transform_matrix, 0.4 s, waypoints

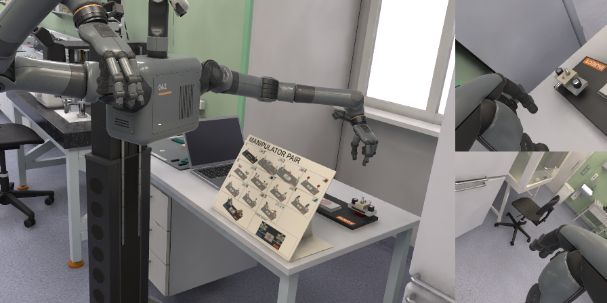R 338 -447 531, 0 1 -100, 98 -19 0, 96, tips 17 -13 122, 29 106 123, 6 107 125, -18 107 121. L 547 628 174, -1 -1 -100, -88 47 1, 28, tips 17 -16 124, 26 -77 125, 6 -43 74, -13 -40 67. Base. Camera 994 -1083 715, -50 81 -31, 84 54 7
right matrix: 0.189 0.982 -0.002 0.338 0.982 -0.189 0.005 -0.447 0.005 -0.003 -1.000 0.531; gripper: 0.096; thumb: 0.017 -0.013 0.122; index: 0.029 0.106 0.123; middle: 0.006 0.107 0.125; ring: -0.018 0.107 0.121
left matrix: -0.469 -0.883 -0.013 0.547 -0.883 0.469 -0.014 0.628 0.018 0.005 -1.000 0.174; gripper: 0.028; thumb: 0.017 -0.016 0.124; index: 0.026 -0.077 0.125; middle: 0.006 -0.043 0.074; ring: -0.013 -0.040 0.067
base: 0.000 0.000 0.000

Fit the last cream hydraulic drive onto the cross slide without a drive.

right index: 0.029 0.106 0.124
left matrix: -0.499 -0.866 -0.004 0.531 -0.866 0.499 0.004 0.647 -0.001 0.005 -1.000 0.185; index: 0.027 -0.076 0.125; middle: 0.006 -0.044 0.074
